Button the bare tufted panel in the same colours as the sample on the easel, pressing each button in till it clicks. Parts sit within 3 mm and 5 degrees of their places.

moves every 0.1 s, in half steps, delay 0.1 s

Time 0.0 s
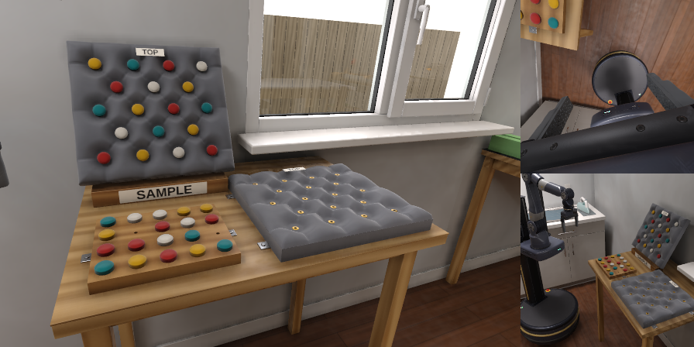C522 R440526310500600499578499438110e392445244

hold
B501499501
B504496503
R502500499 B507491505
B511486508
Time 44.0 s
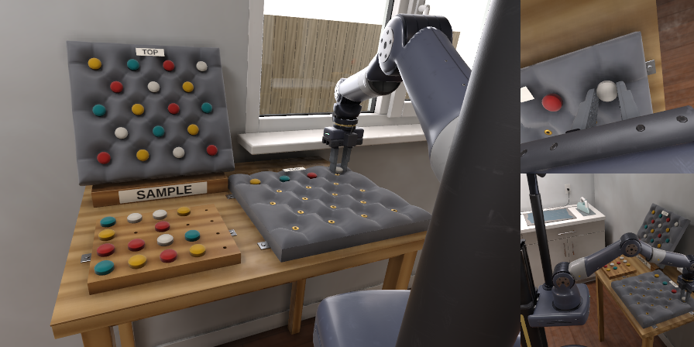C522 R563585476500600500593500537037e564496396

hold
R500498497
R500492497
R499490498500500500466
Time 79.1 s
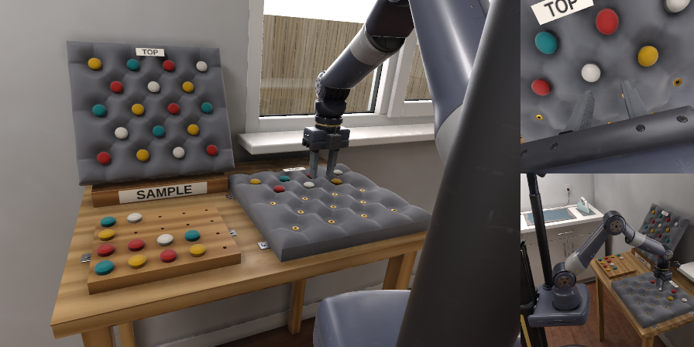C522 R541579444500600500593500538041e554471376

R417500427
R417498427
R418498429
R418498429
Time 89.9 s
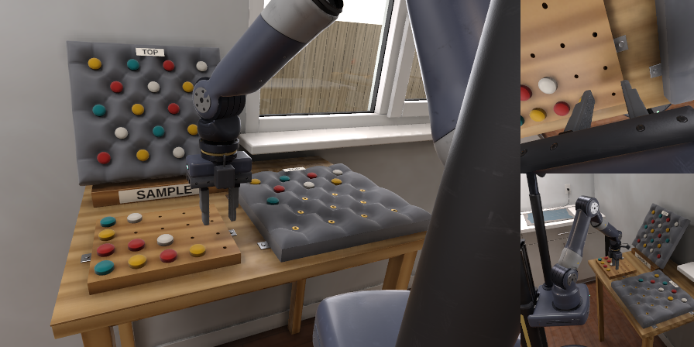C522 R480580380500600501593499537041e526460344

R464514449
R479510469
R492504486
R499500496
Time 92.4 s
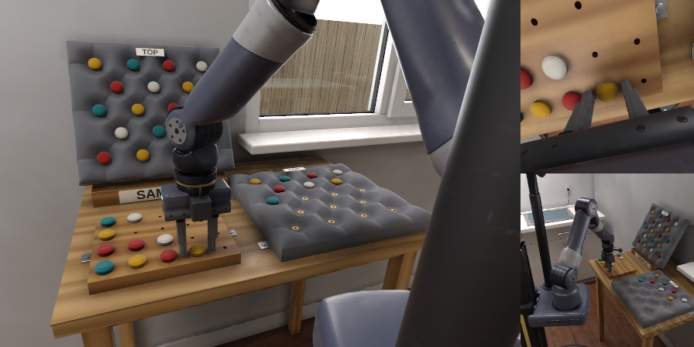C522 R474589373500600500593500538038e519464344

hold
hold
R502496499
R502486499
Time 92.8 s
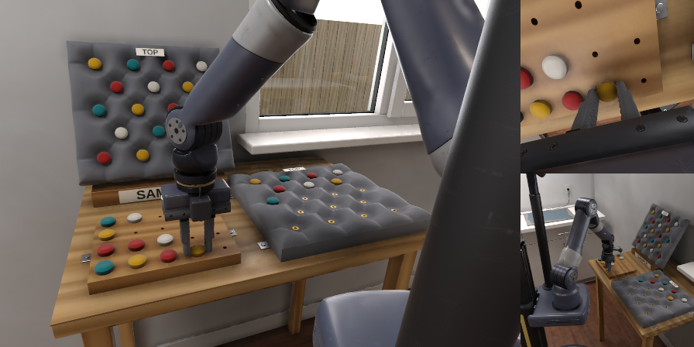C522 R474589373500600500593500538028e519464344

R502472499
R502454499
R504444502
R518452514
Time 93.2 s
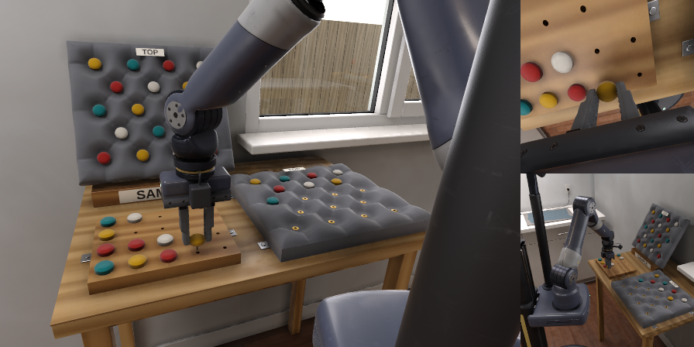C522 R474580373500600500593500538028e524460341

R533464530
R549474548
R560484560
R568492566
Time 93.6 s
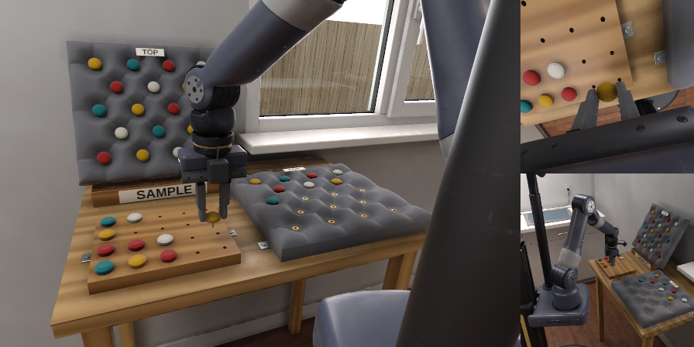C522 R484574383500600500593500538028e531457343

R572498571
R570500570
R570500570
R570498570
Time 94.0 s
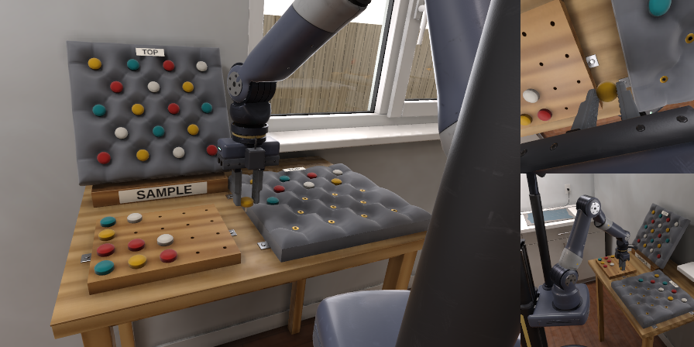C522 R497574396500600500593500538028e536457348

R570498570
R569498568
R572500571
R570498570
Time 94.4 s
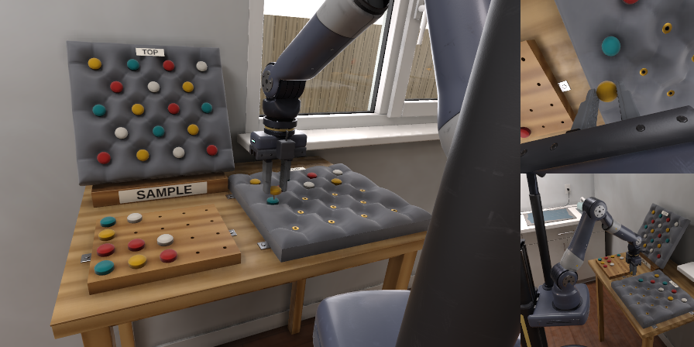C522 R514574414500600500593500538028e543459357

R569498568
R566498563
R558500556
R544500542
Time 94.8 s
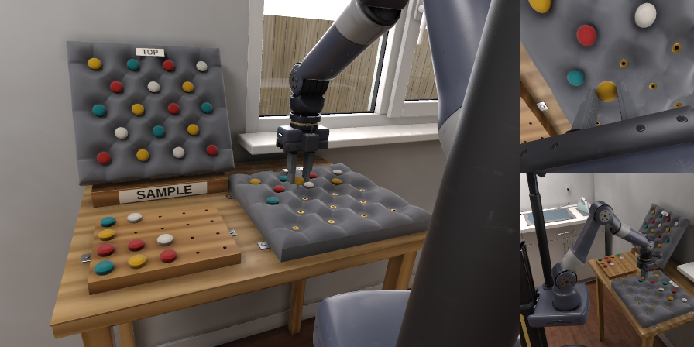C522 R527574426500600499593500538028e548461363

R529498525
R513498510
hold
hold
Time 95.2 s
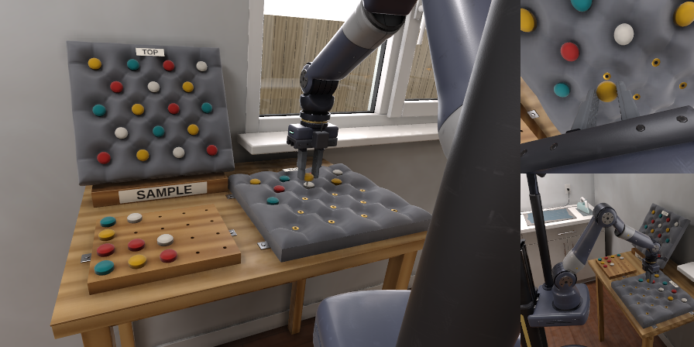C522 R532574431500600500593500538028e550463367

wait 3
R500498497
hold
R500498497
hold
hold
R502522499
R502544499
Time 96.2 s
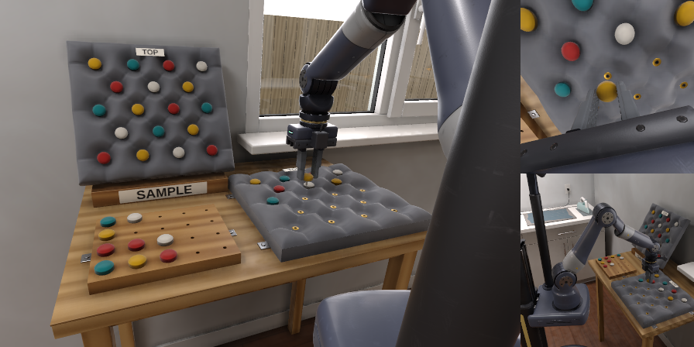C522 R531575431500600500593500537028e550464368

R502546499
R502534499
R503522498
R502512499
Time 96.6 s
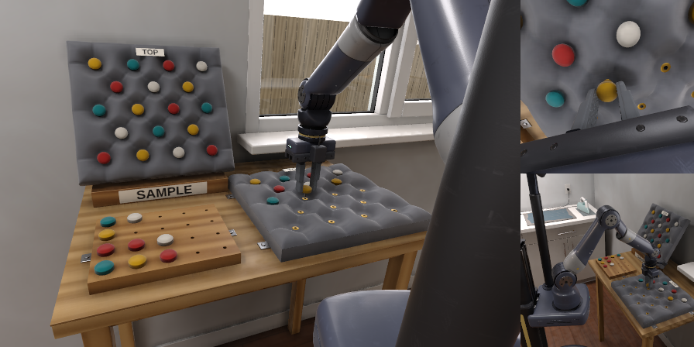C522 R531584431500600500593500538028e549467371

R502506499
hold
hold
R502498499500500500510
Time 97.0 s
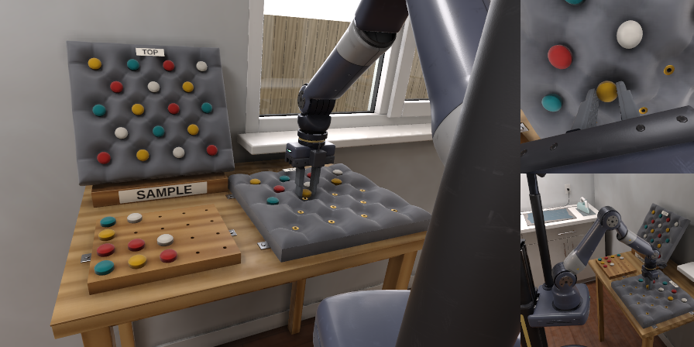C522 R531585431500600500593500538028e549468372

R502498499500500500506
hold
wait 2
R502496496
R502492496500500500466
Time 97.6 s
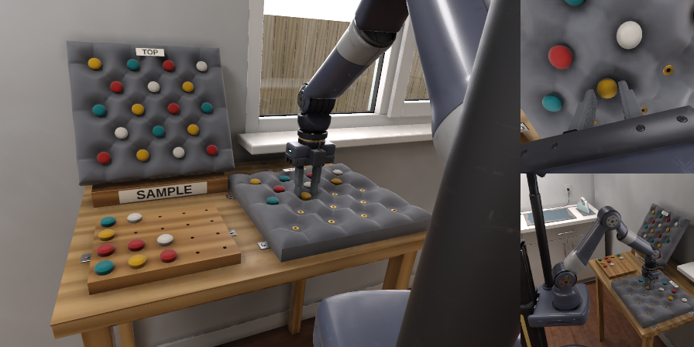C522 R531585431500600500593500538034e549468372

hold
hold
hold
hold
